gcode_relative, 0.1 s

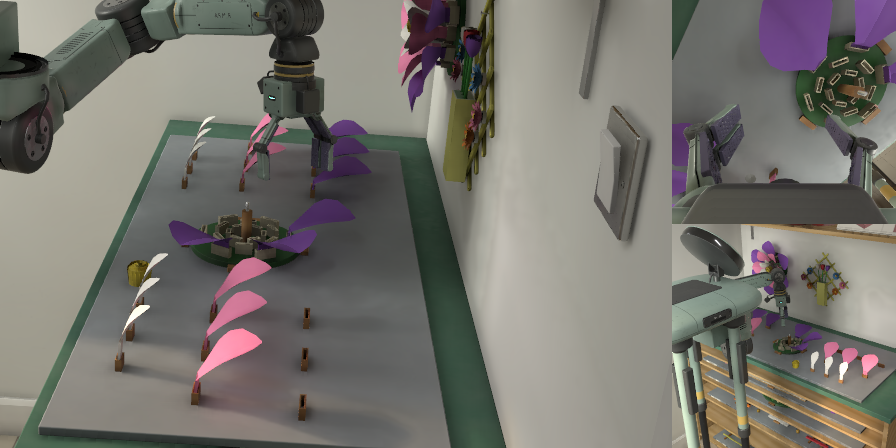R 656 95 112, 6 -8 -99, -79 -62 1, 103. Base. Camera 668 -1512 695, 4 92 -39, 100 -1 8

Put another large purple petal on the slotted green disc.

G91 G1 X14.8 Y23.3 Z-1.5 A0.1 B0.1 C8.3 S102.8
